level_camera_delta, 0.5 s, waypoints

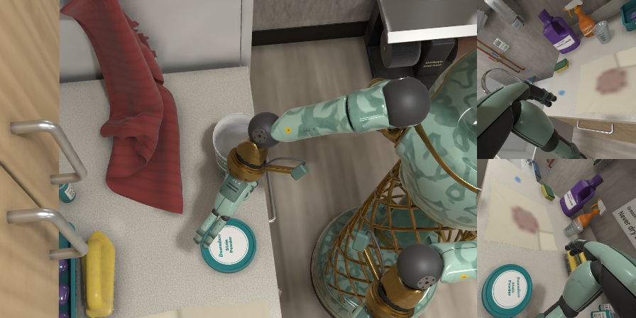R -10 1040 332, -4 100 1, -63 -2 -78, 81, tips 13 -31 89, 18 110 90, 3 111 91. L 161 939 109, 0 100 0, 63 0 78, 81, tips 13 10 103, 18 -89 104, 3 -89 105. Camera 2086, 1 92 39, 100 -1 0

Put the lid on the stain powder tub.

R499592483500500503500t500500500m500499500 L500500499
